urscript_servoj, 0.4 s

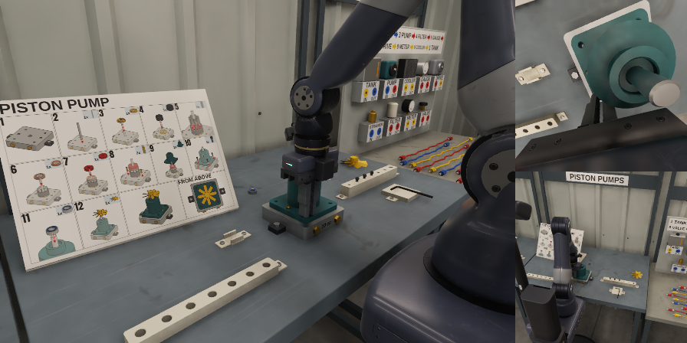R joints -10 24 118 0 38 -168, 358 51 56, 0 0 -100, -5 -100 0, 8. Torso joints 524. Base. Camera -19 519 352, 70 -62 -34, -66 -75 1
servoj([-0.1661, 0.4184, 2.0640, 0.0020, 0.6615, -2.9301])
rq_move(235)
set_torso([0.524])
set_base([0.000, 0.000, 0.0000])

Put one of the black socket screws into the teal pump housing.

servoj([-0.1684, 0.4243, 2.0603, 0.0032, 0.6595, -2.5523])
rq_move(254)
set_base([0.000, 0.000, -0.0002])
